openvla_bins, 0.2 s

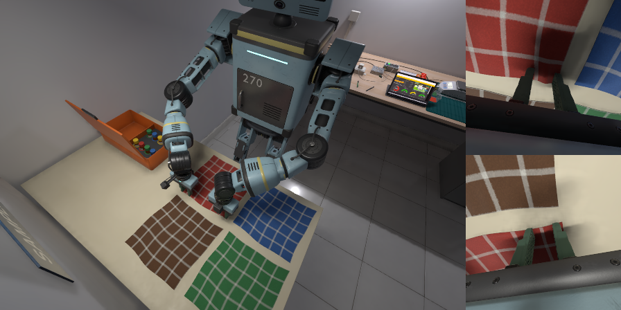R -205 160 941, -6 66 75, -84 -44 32, 30. L -42 241 881, -6 67 74, 84 44 -33, 30. Base. Camera 831, 6 -67 -74

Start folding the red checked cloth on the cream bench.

129 129 128 128 128 128 60 127 127 128 128 128 128 63 128 128 128
